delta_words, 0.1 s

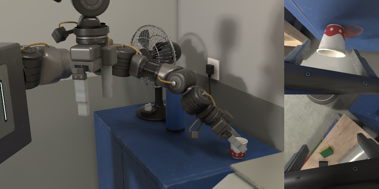R -102 243 780, 0 100 0, 30 0 96, 110. L 304 537 1209, 71 71 -2, 3 0 100, 92. Camera 1487, -1 29 96, 100 3 0

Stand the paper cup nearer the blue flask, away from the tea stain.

R right 0 L right 2 down 8 tipaway 0
